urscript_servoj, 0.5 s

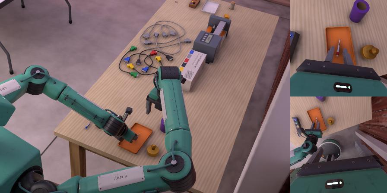R joints 121 51 -106 91 -71 98 -142, 606 -338 328, 0 0 -100, 0 -100 0, 110. L joints 88 -6 -111 73 52 -60 -94, 686 -169 34, 61 -11 -78, -18 -98 -1, 30. Torso joints 589. Camera -363 -778 1396, 65 35 -67, 54 -84 9
servoj([2.1072, 0.8887, -1.8489, 1.5833, -1.2393, 1.7116, -2.4704]) # right
rq_move(0) # right
servoj([1.5394, -0.0980, -1.9426, 1.2817, 0.9136, -1.0548, -1.6321]) # left
rq_move(185) # left
set_torso([0.589])

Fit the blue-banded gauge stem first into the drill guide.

servoj([1.6280, 0.0654, -1.9655, 1.6067, 0.7592, -1.2470, -1.3776]) # left
